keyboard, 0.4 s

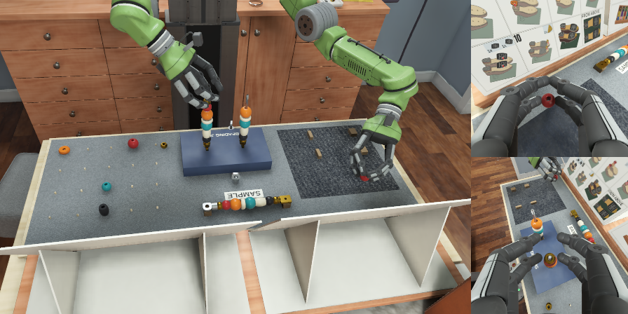R -27 535 734, 69 71 -13, -18 -1 -98, 24, tips 18 -20 147, 18 19 147, -18 20 147, -18 -20 146. L 364 665 619, -35 57 -74, -90 0 43, 0, tips 18 6 146, 18 -7 146, -18 -19 146, -18 16 147. Base. Camera 757, 4 71 70, 100 -6 0

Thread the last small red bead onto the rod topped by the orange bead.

R> a27 r5 w5 l1 z4 L> a74 r49 w29 e12
